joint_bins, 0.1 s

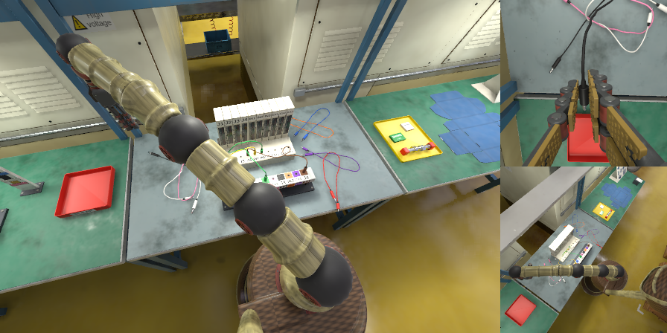R joints -37 60 2 26 -1 94 -57, 686 495 330, -2 -4 -100, -100 -8 2, 12. Torso joints 247. Base. Camera 47 183 923, 50 -13 -86, -23 -97 1

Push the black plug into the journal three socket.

126 115 131 138 120 128 119 14 128 128 128 128
